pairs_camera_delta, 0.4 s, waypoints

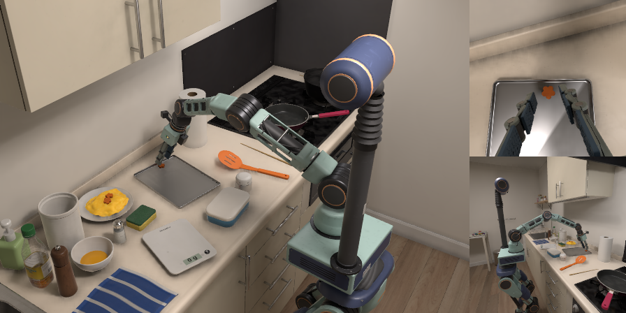R -282 2 2075, -38 63 68, 52 -46 72, 44. Base. Camera 1194, 0 -84 -55

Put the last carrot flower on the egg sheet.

position x=-9 y=+20 z=+20 rotation rx=+0.2 ry=-0.1 rz=+0.3 | base forward=+0 left=+0 turn_left=+0.0
